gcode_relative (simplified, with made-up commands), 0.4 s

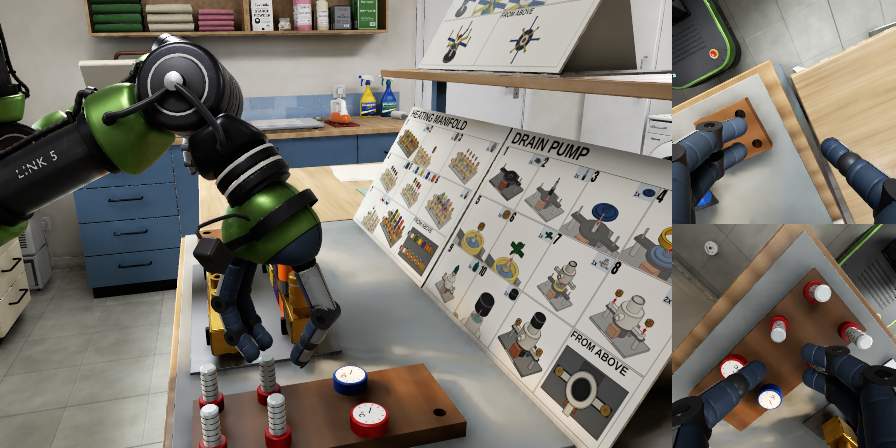R 454 -315 125, 0 1 -100, -77 63 1, 28, tips 0 -23 145, 12 22 146, -12 22 147. L 410 430 163, 0 0 -100, 51 86 0, 60, tips 0 39 145, 12 -38 147, -12 -38 147. Base. Camera 403 -755 377, 23 93 -30, 97 -25 -2

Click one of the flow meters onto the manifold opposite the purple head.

T1 G91 G1 X-1.2 Y-7.2 Z-2.5 A0.0 B0.0 C0.0 S28.5
T2 G91 G1 X0.0 Y0.0 Z0.0 A0.0 B0.0 C0.0 S60.4
